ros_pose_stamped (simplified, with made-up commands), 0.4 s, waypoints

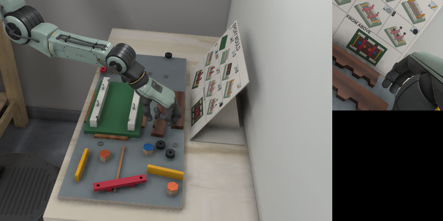R 711 -202 77, 0 0 -100, 99 -12 0, 49, tips 20 23 148, 30 90 150, 8 90 150, -14 48 80. Base. Camera 681 -1146 892, 4 77 -64, 100 0 7
pose: {position: {x: 0.7107, y: -0.2019, z: 0.0774}, orientation: {x: 0.747, y: 0.665, z: 0.001, w: 0.000}}
gripper: {position: 0.0485}
thumb: {thumb_x: 0.0196, thumb_y: 0.0225, thumb_z: 0.1485}
index: {index_x: 0.0304, index_y: 0.0901, index_z: 0.1501}
middle: {middle_x: 0.0084, middle_y: 0.0902, middle_z: 0.1498}
ring: {ring_x: -0.0135, ring_y: 0.0483, ring_z: 0.0798}
base: {forward: 0.0000, left: 0.0000, turn_left: 0.000}

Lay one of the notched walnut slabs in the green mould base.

pose: {position: {x: 0.7129, y: -0.2013, z: 0.0458}, orientation: {x: 0.746, y: 0.666, z: 0.000, w: 0.000}}
gripper: {position: 0.0482}
thumb: {thumb_x: 0.0196, thumb_y: 0.0234, thumb_z: 0.1485}
index: {index_x: 0.0304, index_y: 0.0891, index_z: 0.1501}
middle: {middle_x: 0.0084, middle_y: 0.0892, middle_z: 0.1497}
ring: {ring_x: -0.0136, ring_y: 0.0485, ring_z: 0.0789}
base: {forward: 0.0002, left: 0.0000, turn_left: 0.000}
